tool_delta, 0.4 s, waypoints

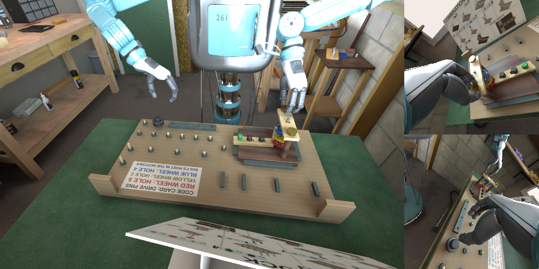R -146 366 619, 0 100 0, 95 0 -31, 52, tips 15 13 124, 24 80 125, 7 80 125. L 250 358 525, 0 100 1, -20 -1 98, 17, tips 15 -32 124, 24 -64 125, 6 -62 124. Base. Camera 1306, -2 66 75, 100 3 0

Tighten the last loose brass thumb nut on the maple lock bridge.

R500500500500500500501t500499500i500500500m500500500 L500500500500500596485t503478492i498514495m500509496 B500500500
